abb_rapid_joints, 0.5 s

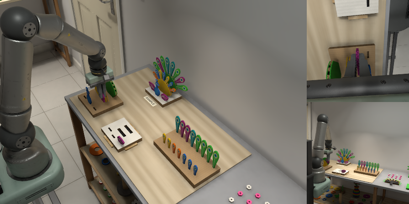R joints -5 13 14 123 -4 45 -68, 420 121 124, 0 0 -100, -100 1 0, 5. Torso joints 463. Camera 12 -855 971, 43 62 -65, 82 -58 0
MoveAbsJ [-5.3,12.7,13.7,122.8,-4.2,44.9,-67.9], vmax, fine, tool0;
g_MoveTo 5.4;
Set_torso [462.5];

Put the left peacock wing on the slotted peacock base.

MoveAbsJ [5.1,9.2,9.3,132.3,-2.7,38.6,-83.3], vmax, fine, tool0;
g_MoveTo 6.0;
